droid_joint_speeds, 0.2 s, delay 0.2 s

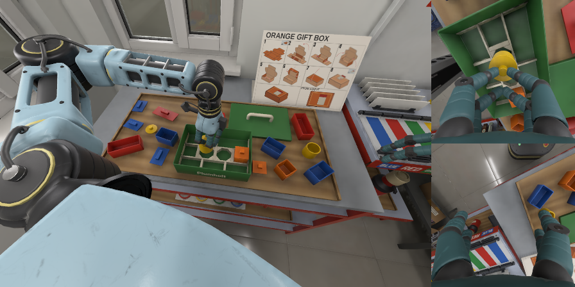R joints 88 52 -74 90 -91 105 128, 515 -277 208, 0 0 -100, 0 100 0, 112, tips 19 -66 131, 19 66 131, -19 66 131, -19 -66 131. L joints 100 66 -104 131 -89 85 68, 364 219 118, -1 1 -100, 100 7 -1, 9, tips 18 12 130, 19 -13 131, -19 -6 128, -19 5 128. Torso joints 683. Base. Head 33 56. Camera 114 38 552, 47 30 -83, 54 -84 0

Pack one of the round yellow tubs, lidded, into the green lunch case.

[0.00, 0.00, 0.00, 0.00, 0.00, 0.00, 0.00, 0.00, 0.000, 0.000, 0.000, 0.000, 0.000, 0.000, 0.000, 0.000, 0.000, 0.000, 0.000, 0.000, -0.13, -0.03, -0.08, -0.04, -0.16, -0.12, 0.01, 1.00, 0.000, 0.000, 0.000, 0.000, 0.000, 0.000, 0.000, 0.000, 0.000, 0.000, 0.000, 0.000, 0.000, 0.000, 0.000, 0.00, 0.00, 0.00]
